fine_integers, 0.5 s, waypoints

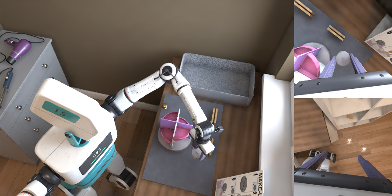R 419 -336 237, 0 0 -100, 0 -100 0, 128. L 485 333 126, 1 0 -100, 91 -41 1, 57. Base. Camera 612 -233 1418, -34 44 -83, 81 58 -2
41944,-33566,23714,-31405,2,14,12800,48534,33347,12622,26346,17062,141,5669,0,0,0

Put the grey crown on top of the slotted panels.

41939,-33561,23725,-31415,2,-1,12800,38844,36843,21048,26393,17097,9,4688,-5,-1,0
